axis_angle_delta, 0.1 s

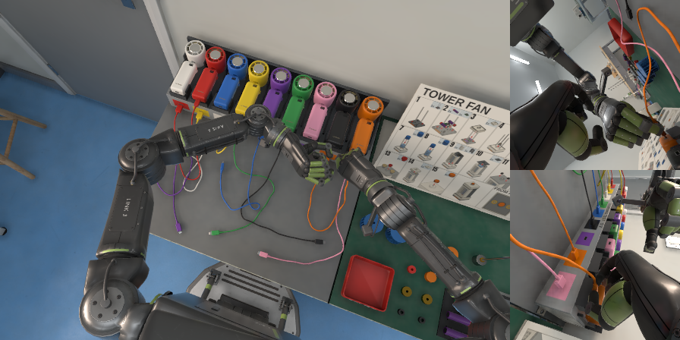R 574 -151 95, 79 -4 -61, 8 100 3, 2, tips 18 34 107, 18 57 109, 7 45 62, -10 43 56, -22 42 51. L 505 -95 178, 34 -94 -3, 94 34 0, 15, tips 17 -26 106, 17 -68 108, 7 -44 74, -10 -41 66, -21 -39 60. Base. Camera 176 1 951, 30 10 -95, 35 -94 1

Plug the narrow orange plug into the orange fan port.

right position: 0.2 0.0 0.1; gripper: 0.0; thumb: 0.2 1.8 -1.0; index: 0.4 -1.8 -1.2; middle: 0.0 0.0 0.0; ring: 0.0 0.0 0.0; little: 0.0 0.0 0.0
left position: 0.0 0.0 0.0; gripper: 1.5; thumb: 0.0 0.0 0.0; middle: 0.0 0.0 0.0; ring: 0.0 0.0 0.0; little: 0.0 0.0 0.0
base: 0.0 0.0 0.0
